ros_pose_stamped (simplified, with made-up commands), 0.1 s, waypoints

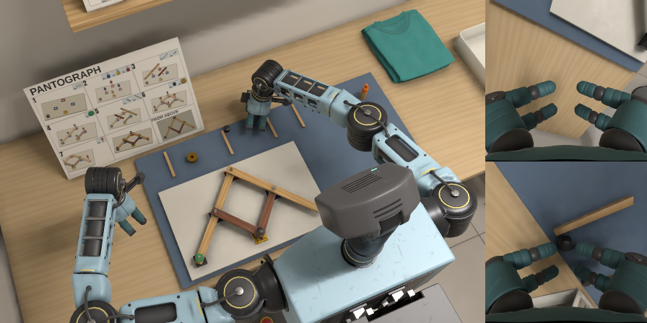R 619 -26 837, 7 16 -99, -91 41 1, 21, tips 19 -19 109, 19 19 109, -19 18 109, -19 -18 109. L 415 413 958, 0 0 -100, -91 -41 -1, 24, tips 19 20 109, 19 -20 109, -19 -20 109, -19 20 109. Base. Camera -139 309 2242, 41 -16 -90, -39 -92 -1
right_pose: {position: {x: 0.6185, y: -0.0264, z: 0.8374}, orientation: {x: -0.541, y: 0.836, z: 0.049, w: 0.071}}
right_gripper: {position: 0.0213}
right_thumb: {thumb_x: 0.0186, thumb_y: -0.0187, thumb_z: 0.1089}
right_index: {index_x: 0.0186, index_y: 0.0188, index_z: 0.1090}
right_middle: {middle_x: -0.0186, middle_y: 0.0184, middle_z: 0.1089}
right_ring: {ring_x: -0.0186, ring_y: -0.0183, ring_z: 0.1087}
left_pose: {position: {x: 0.4154, y: 0.4130, z: 0.9579}, orientation: {x: -0.838, y: 0.545, z: -0.001, w: 0.003}}
left_gripper: {position: 0.0240}
left_thumb: {thumb_x: 0.0185, thumb_y: 0.0201, thumb_z: 0.1087}
left_index: {index_x: 0.0186, index_y: -0.0201, index_z: 0.1089}
left_middle: {middle_x: -0.0186, middle_y: -0.0200, middle_z: 0.1091}
left_ring: {ring_x: -0.0186, ring_y: 0.0196, ring_z: 0.1088}
base: {forward: 0.0000, left: 0.0000, turn_left: 0.000}

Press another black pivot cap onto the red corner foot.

right_pose: {position: {x: 0.6183, y: -0.0262, z: 0.8379}, orientation: {x: -0.542, y: 0.836, z: 0.048, w: 0.071}}
right_gripper: {position: 0.0201}
right_thumb: {thumb_x: 0.0186, thumb_y: -0.0162, thumb_z: 0.1089}
right_index: {index_x: 0.0186, index_y: 0.0164, index_z: 0.1089}
right_middle: {middle_x: -0.0186, middle_y: 0.0160, middle_z: 0.1090}
right_ring: {ring_x: -0.0186, ring_y: -0.0159, ring_z: 0.1088}
left_pose: {position: {x: 0.4155, y: 0.4129, z: 0.9583}, orientation: {x: -0.841, y: 0.541, z: 0.000, w: 0.002}}
left_gripper: {position: 0.0244}
left_thumb: {thumb_x: 0.0185, thumb_y: 0.0204, thumb_z: 0.1087}
left_index: {index_x: 0.0186, index_y: -0.0199, index_z: 0.1089}
left_middle: {middle_x: -0.0186, middle_y: -0.0190, middle_z: 0.1083}
left_ring: {ring_x: -0.0186, ring_y: 0.0192, ring_z: 0.1084}
base: {forward: 0.0003, left: 0.0003, turn_left: 0.000}
